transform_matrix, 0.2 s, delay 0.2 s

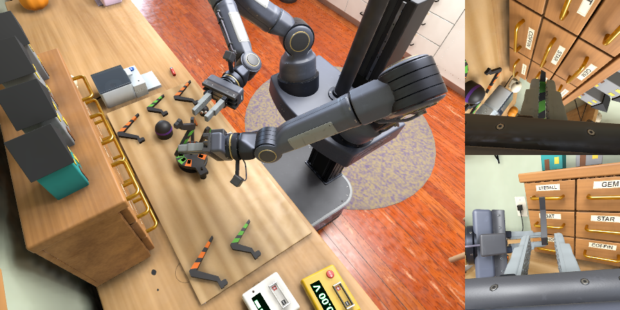R 550 -6 245, 91 41 -3, 41 -91 -1, 30. L 635 44 199, 75 -61 -25, 42 16 89, 8. Base. Camera 769 497 821, -31 -49 -82, -85 53 0
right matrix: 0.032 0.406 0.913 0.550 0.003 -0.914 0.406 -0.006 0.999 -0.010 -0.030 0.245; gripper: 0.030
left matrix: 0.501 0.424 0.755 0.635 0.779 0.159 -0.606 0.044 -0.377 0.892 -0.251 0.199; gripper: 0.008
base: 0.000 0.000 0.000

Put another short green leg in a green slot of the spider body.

right matrix: 0.042 0.414 0.909 0.579 -0.011 -0.910 0.415 0.006 0.999 -0.028 -0.034 0.242
left matrix: 0.501 0.423 0.755 0.635 0.779 0.159 -0.606 0.044 -0.377 0.892 -0.250 0.200; gripper: 0.000
